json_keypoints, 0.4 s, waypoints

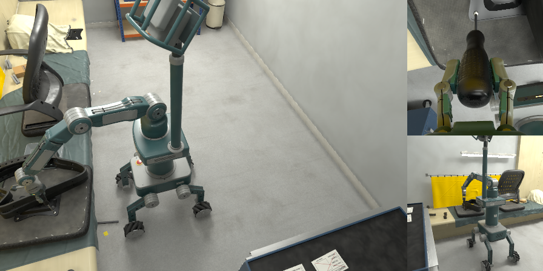R 647 160 269, 0 -1 -100, -21 -98 1, 31. Base. Camera 192 1013 1569, -28 -59 -75, -94 33 9
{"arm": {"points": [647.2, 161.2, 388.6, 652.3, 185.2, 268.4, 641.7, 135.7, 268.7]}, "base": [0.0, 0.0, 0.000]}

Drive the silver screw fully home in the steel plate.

{"arm": {"points": [648.5, 160.5, 380.5, 655.0, 167.4, 260.5, 641.6, 152.5, 260.6]}, "base": [0.0, 0.5, 0.000]}
